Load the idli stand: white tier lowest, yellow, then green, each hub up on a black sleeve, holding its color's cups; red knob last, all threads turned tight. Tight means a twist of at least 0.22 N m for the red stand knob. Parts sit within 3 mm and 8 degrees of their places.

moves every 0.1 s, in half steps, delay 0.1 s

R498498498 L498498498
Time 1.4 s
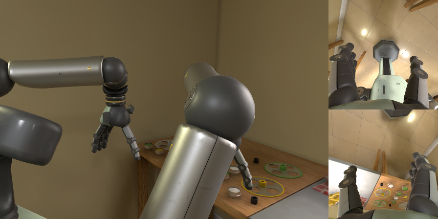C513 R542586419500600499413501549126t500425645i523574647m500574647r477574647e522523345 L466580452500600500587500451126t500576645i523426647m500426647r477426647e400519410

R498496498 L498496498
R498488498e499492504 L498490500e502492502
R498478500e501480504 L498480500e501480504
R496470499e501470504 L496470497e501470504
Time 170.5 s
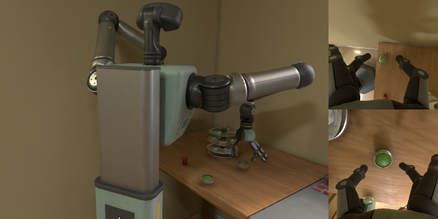C513 R602631563499600499587500451075t500453645i523602629m500546647r477601630e629525504 L475572632471587540581500559060t500540645i523399631m500462647r477398629e436471586

hold
R498500498t500501500m500499500r500501499
R500506500t500504500m500495500
R500514502t500508500m500492500
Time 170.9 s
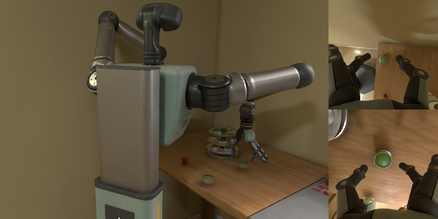C513 R602632563499600499587500451075t500453645i523602629m500545647r477601631e629525504 L475572632471587540581500559060t500540645i523399631m500462647r477398629e436471586

R500526502t500510500m500489500
R502534502t500511500m500489500
R500528500t500511500m500489500
R498516500t500502499m500496499
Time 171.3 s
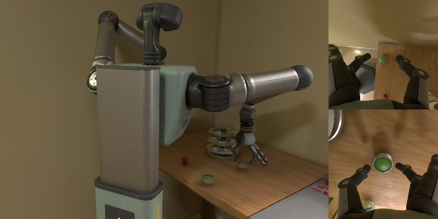C513 R603638564499600499587500451053t500463645i523602629m500534647r477601631e629528506 L475572632471587540581500559060t500540645i523399631m500462647r477398629e436471586

R498506498t500506499i500497503m500490498r500499500e502516500
Rt500510498i500494505m500485496r500497503e502514498
Rt500512498i500494505m500484496r500494505
Rt500512497i500494505m500484496r500494505
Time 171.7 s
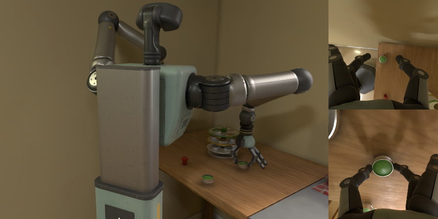C513 R603639564499600499587500451045t500466645i523599633m500529646r477597634e629530506 L475572632471587540581500559060t500540645i523399631m500462647r477398629e436471586

Ri500494505r500494505
Ri500493505r500495504
Rt500511498
hold
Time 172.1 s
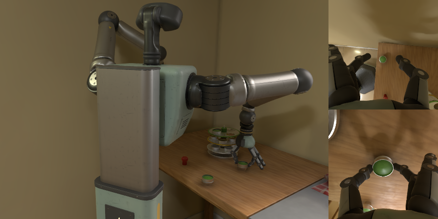C513 R603639564499600499587500451044t500467644i523591638m500529646r477591639e629530506 L475572632471587540581500559060t500540645i523399631m500462647r477398629e436471586

R498496500i500495503r500499501
R498488500
R498474500i500495503
R498450500502502500500
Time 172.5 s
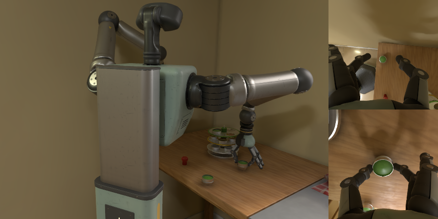C513 R603637564499600499587500451044t500467645i523586642m500529646r477588641e629529505 L475572632471587540581500559060t500540645i523399631m500462647r477398629e436471586

R499426504
R497414524500506500500e491456507
R496414546500512500500i500498501
R498416560498516498500
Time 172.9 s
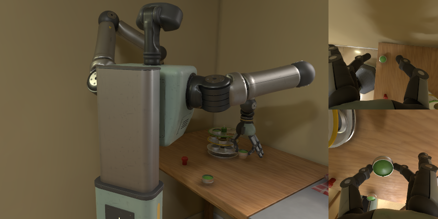C513 R603622568499600500585501448044t500467645i523584643m500529646r477588641e629523504 L475571631471587541581500559060t500540645i523399631m500462647r477398629e436471586

R497418566498516500500e469448550
R495418568500516500500e463440549
R494420570500516498500e458446553
R494436576500516498500e449452564
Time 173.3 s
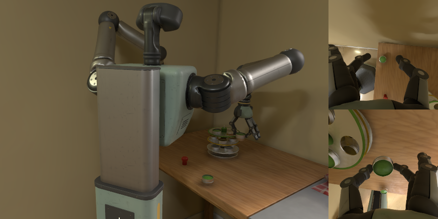C513 R602603585500600500577500437044t500467645i523583643m500529646r477588641e620509516 L475572632471587540581500559060t500540645i523399631m500462647r477398629e436471586

R494452588500518500500e441464575
R495468596500518500500e440488583
R492482600502514500500e435502588
R493504594502508500500
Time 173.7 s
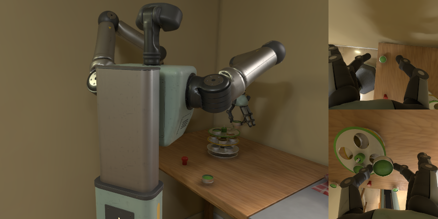C513 R601596605499600500569500427044t500467645i523583643m500529646r477588641e607505533 L475572632471587540581500559060t500540645i523399631m500462647r477398629e436471586

R497518582502504498500
R498520558
R499510536
R500502514
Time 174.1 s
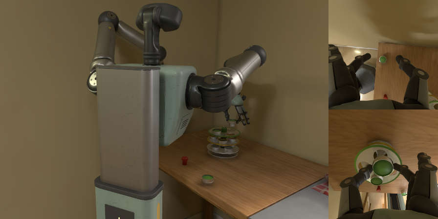C513 R601599619500600500567500426044t500467645i523583643m500529646r477588641e598509544 L475572632471587540581500559060t500540645i523399631m500462647r477398629e435471585

hold
hold
hold
R498506498
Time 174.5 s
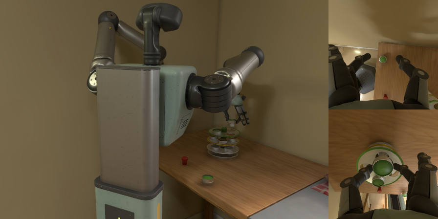C513 R601599620500600501568500426044t500467645i523583643m500529646r477588641e596510546 L475572632471587540581500559060t500540645i523399631m500462647r477398629e435471585

R498514500
R498526500
R496534497
R496536497
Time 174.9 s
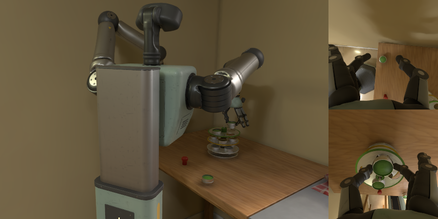C513 R600605620500600501568500426044t500467645i523583643m500529646r477588641e597513546 L475572632471587540581500559060t500540645i523399631m500462647r477398629e435471585

R498530498
R499522496
R501512496
hold
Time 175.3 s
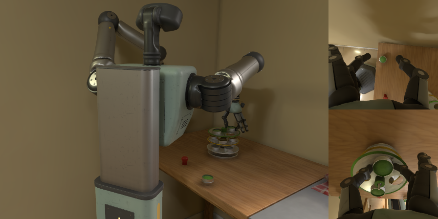C513 R600610620500600501568500426044t500467645i523583643m500529646r477588641e598516547 L475572632471587540581500559060t500540645i523399631m500462647r477398629e435471585

hold
hold
R498498498498500500500t500506499m500492498r500501500
R499498496t500499500m500499500
Rm500501500
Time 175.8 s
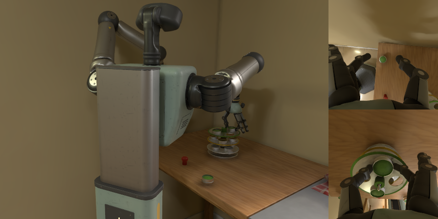C513 R601610620500600500568500426045t500467645i523583643m500529646r477588641e597516547 L475572632471587540581500559060t500540645i523399631m500462647r477398629e435471585

Rt500499500
Rm500501500
R498494498t500499500
R498478498t500495500i500501499m500505500
R497460495t500491500i500510494m500509500r500507495
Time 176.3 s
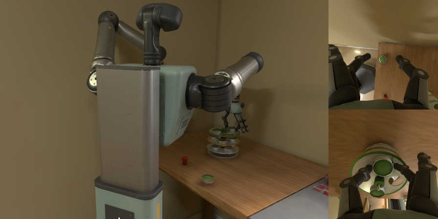C513 R601610620500600500568500426049t500465645i523583643m500532646r477588640e597515547 L475572632471587540581500559060t500540645i523399631m500462647r477398629e435471585

R487450480498500502500t500489500i500513492m500512500r500511492
R477452461495498505500t500490500i500513491m500511500r500511492
R466466437493498509500i500508493m500507500r500508493
R457484415490498511500e534474458
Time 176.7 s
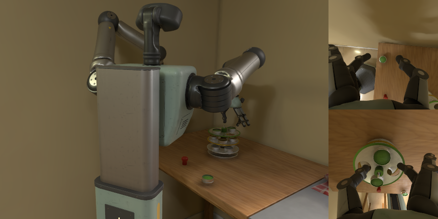C513 R597600615498600498568500427072t500455645i523595635m500544646r477599633e600509542 L475572632471587540581500559060t500540645i523399631m500462647r477398629e435471585

R457502405488498511500r500503497e537480455
R457514403488498513500r500502498e539494455
R459520401488498513500i500505496
R459520401488500513500
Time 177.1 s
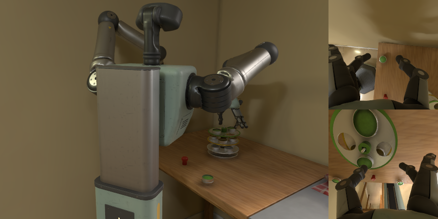C513 R589601597491599491569500428076t500452645i523595636m500546646r477598633e607506533 L475572632471587540581500559060t500540645i523399631m500462647r477398629e435471586

R459522405488500511500r500502498
R459528405488498511500i500504497
R458532409488498513500i500504496
R456538411488498513500i500504496
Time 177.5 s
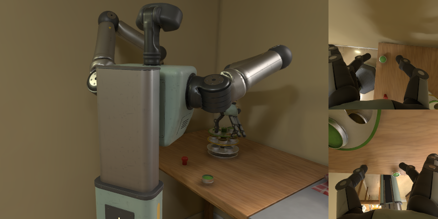C513 R579607574482597482570500428076t500452645i523599632m500546646r477596635e618511521 L475572632471587540581500559060t500540645i523399631m500462647r477398629e435471586

R454542411488498513500e524530475
R455542413488498513500e519532480
R455540415488498511500e523542479
R455542413488498511500
